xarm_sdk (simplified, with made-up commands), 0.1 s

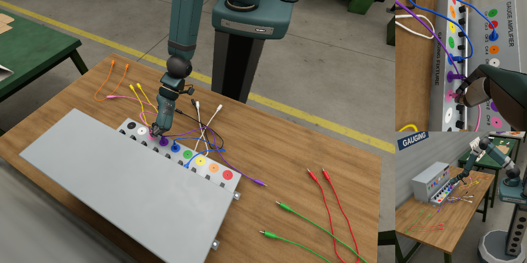R 643 -138 896, 26 -53 -81, 89 45 -1, 0, tips 9 37 124, 16 55 126, 6 45 63. Camera 929 135 1447, -51 -20 -83, -35 94 -1
arm.set_servo_cartesian([643.4, -137.7, 896.3, -179.3, 36.3, 117.1])
arm.set_gripper_position(0)
arm.move_thumb(9.3, 37.2, 124.3)
arm.move_index(16.0, 55.1, 126.2)
arm.move_middle(6.3, 44.6, 63.3)

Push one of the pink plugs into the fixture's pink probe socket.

arm.set_servo_cartesian([640.5, -140.7, 889.7, -178.4, 36.2, 117.8])
arm.move_thumb(17.8, 63.3, 113.7)
arm.move_index(21.8, 28.1, 113.8)
arm.move_middle(6.2, 44.6, 63.2)
